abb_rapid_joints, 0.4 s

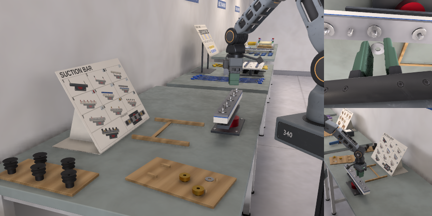R joints 85 24 107 0 49 126, 100 -433 174, 0 1 -100, 52 85 1, 21. Torso joints 541. Base. Camera 927 611 416, -41 -87 -27, -91 42 0
MoveAbsJ [84.8,23.8,107.4,0.4,49.2,126.2], vmax, fine, tool0;
g_MoveTo 21.2;
Set_torso [540.6];
Set_base [0.0,0.0,0.0];

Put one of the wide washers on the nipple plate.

MoveAbsJ [89.8,30.1,100.6,0.0,49.2,126.1], vmax, fine, tool0;
g_MoveTo 0.0;
Set_base [0.0,-0.1,0.0];
